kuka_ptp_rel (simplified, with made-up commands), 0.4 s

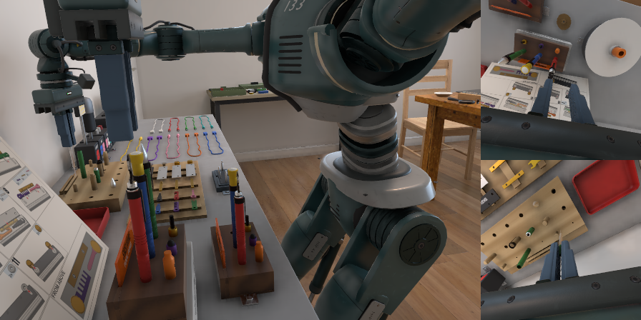R joints 90 21 -89 61 -90 92 -122, 589 -144 166, 0 -1 -100, 30 95 -1, 4. L joints 126 75 -106 112 -74 103 -142, 379 358 291, 1 -2 -100, 0 100 -2, 27. Torso joints 391. Base. Camera 321 699 354, -14 -94 -30, -99 16 -5

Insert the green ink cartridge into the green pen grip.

R: PTP_REL {A1 -0.11, A2 12.43, A3 0.31, A4 11.99, A5 0.00, A6 0.34, A7 -0.45}
R: GRIP(0.3)
L: PTP_REL {A1 -0.03, A2 0.08, A3 -0.03, A4 -0.06, A5 -0.04, A6 -0.03, A7 -0.14}
